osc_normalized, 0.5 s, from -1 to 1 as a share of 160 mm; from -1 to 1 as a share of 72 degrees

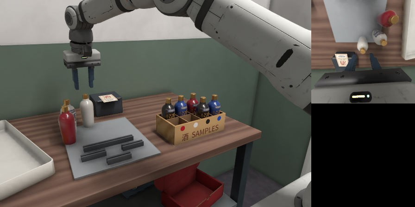R 764 261 170, 18 2 -98, -7 100 0, 40. Base. Camera -11 407 363, 82 -46 -33, -49 -87 0

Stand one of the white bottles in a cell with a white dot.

[0.003, 0.002, -0.222, 0.000, 0.000, 0.000, 0.28, 0.000, 0.000, 0.000]
